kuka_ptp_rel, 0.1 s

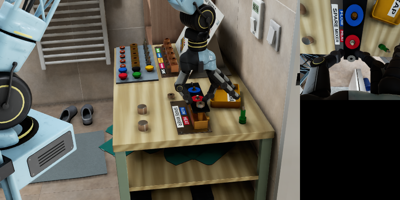R joints 18 31 -4 112 4 37 26, 628 -223 108, 1 0 -100, 63 -77 0, 30, tips 0 -28 176, 30 125 157, 0 25 178, -30 123 159. Torso joints 485. Camera -374 -780 724, 70 53 -47, 58 -82 -6

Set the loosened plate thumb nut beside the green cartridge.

PTP_REL {A1 0.59, A2 0.00, A3 -0.01, A4 0.14, A5 0.05, A6 -0.06, A7 -0.64}
GRIP(30.6)
